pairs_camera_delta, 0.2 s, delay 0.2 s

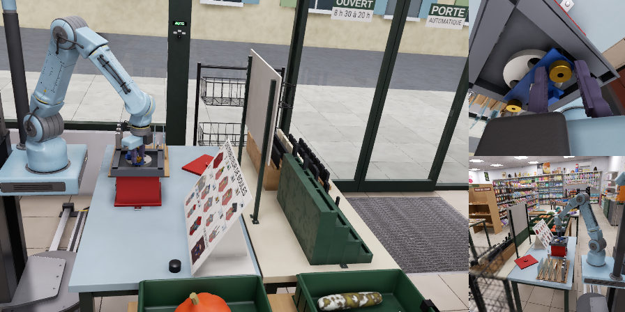R -334 0 1458, -9 90 42, -46 34 -82, 30. Base. Camera 1625, 9 -90 -42

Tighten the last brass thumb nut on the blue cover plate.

position x=-13 y=-1 z=+0 rotation rx=+4.6 ry=-45.4 rz=-20.8 | base forward=+0 left=+0 turn_left=+0.0
